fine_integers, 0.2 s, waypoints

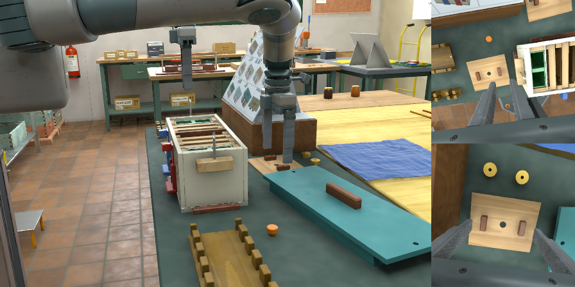R 648 -145 45, 0 0 -100, -8 -100 0, 124. L 465 74 215, -1 0 -100, -17 -99 0, 27. Base. Camera 131 -1086 393, 32 90 -29, 94 -35 -3
64821,-14480,4516,-31388,1209,78,12440,46546,7449,21500,-31298,2654,82,2737,0,0,0

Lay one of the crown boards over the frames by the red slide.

64835,-14543,2712,-31407,1210,-97,12440,46559,7442,21488,-31287,2654,63,2737,11,5,5
